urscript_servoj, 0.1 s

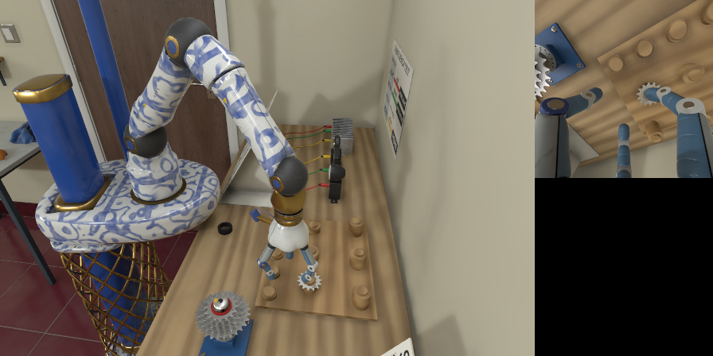R joints 32 34 -7 103 6 43 -66, 429 -285 941, 0 0 -100, 91 40 0, 69, tips 0 -42 146, 36 21 146, -37 22 147. Torso joints 585. Base. Camera 403 -838 1553, -2 84 -55, 100 0 -3
servoj([0.5600, 0.5952, -0.1249, 1.7973, 0.0978, 0.7537, -1.1507])
rq_move(132)
set_thumb([0.000, -0.042, 0.146])
set_index([0.036, 0.021, 0.146])
set_middle([-0.037, 0.022, 0.147])
set_torso([0.585])
set_base([0.000, 0.000, 0.0000])

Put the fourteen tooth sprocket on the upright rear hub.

servoj([0.4600, 0.6812, -0.1483, 1.7466, 0.1372, 0.7202, -0.9464])
set_middle([-0.037, 0.021, 0.147])
